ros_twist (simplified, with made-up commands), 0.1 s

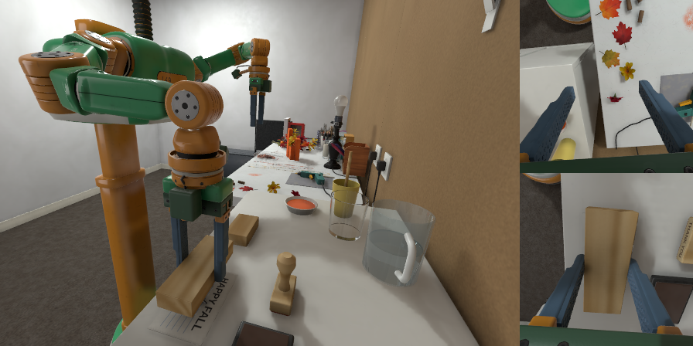R 400 -351 51, -2 1 -100, 100 -1 -2, 49. L 322 185 213, -1 0 -100, 0 100 0, 80. Camera 554 -609 289, -25 92 -30, 96 27 4

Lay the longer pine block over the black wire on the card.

right_twist: {linear: {x: 0.002, y: 0.003, z: -0.034}, angular: {x: 0.00, y: 0.00, z: 0.00}}
right_gripper: {position: 0.041}
left_twist: {linear: {x: 0.000, y: 0.000, z: 0.000}, angular: {x: 0.00, y: 0.00, z: 0.00}}
left_gripper: {position: 0.080}
